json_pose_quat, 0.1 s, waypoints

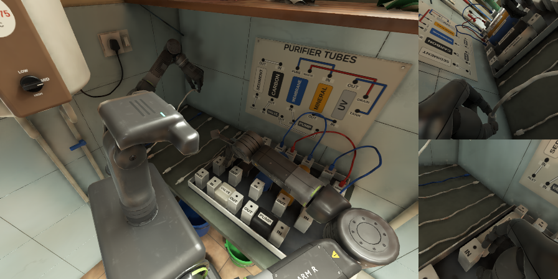R 377 141 1025, -21 25 -95, 76 64 0, 30, tips 15 24 124, 24 70 126, 7 69 125, -10 41 66, -21 39 60. L 492 533 1137, 25 9 -96, -39 92 -1, 2, tips 15 -34 124, 16 -57 126, 7 -45 62, -10 -43 56, -22 -42 51. Base. Camera 28 -249 1569, 43 63 -65, 82 -57 0
{"right": {"position": [0.377, 0.141, 1.025], "rotation": [0.150, -0.416, -0.894, -0.068], "gripper": 0.030, "thumb": [0.015, 0.024, 0.124], "index": [0.024, 0.070, 0.126], "middle": [0.007, 0.069, 0.125], "ring": [-0.010, 0.041, 0.066], "little": [-0.021, 0.039, 0.060]}, "left": {"position": [0.492, 0.533, 1.137], "rotation": [0.131, -0.196, 0.972, 0.021], "gripper": 0.002, "thumb": [0.015, -0.034, 0.124], "index": [0.016, -0.057, 0.126], "middle": [0.007, -0.045, 0.062], "ring": [-0.010, -0.043, 0.056], "little": [-0.022, -0.042, 0.051]}, "base": [0.000, 0.000, 0.000]}

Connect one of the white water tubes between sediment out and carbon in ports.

{"right": {"position": [0.377, 0.141, 1.024], "rotation": [0.146, -0.420, -0.893, -0.068], "gripper": 0.031, "thumb": [0.015, 0.024, 0.125], "index": [0.024, 0.070, 0.125], "middle": [0.007, 0.070, 0.125], "ring": [-0.010, 0.040, 0.065]}, "left": {"position": [0.471, 0.512, 1.168], "rotation": [0.046, -0.239, 0.970, 0.008], "gripper": 0.001, "thumb": [0.019, -0.065, 0.111], "index": [0.022, -0.027, 0.111], "little": [-0.021, -0.041, 0.052]}, "base": [0.000, 0.001, 0.000]}
